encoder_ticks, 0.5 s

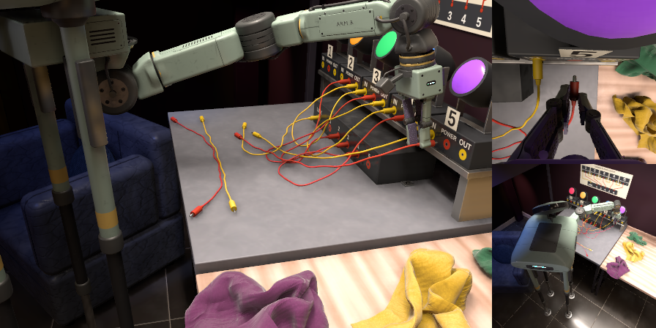R joints 28 107 87 55 -97 -91 -56, 600 -585 164, 10 -17 -98, -48 -87 10, 12. Torso joints 619. Base. Camera -224 -979 516, 60 67 -44, 75 -66 0
2372,3265,3041,2677,940,1011,1406,12,619,0,0,2048

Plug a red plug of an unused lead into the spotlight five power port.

2393,3258,3049,2632,953,1014,1435,0,619,0,0,2048
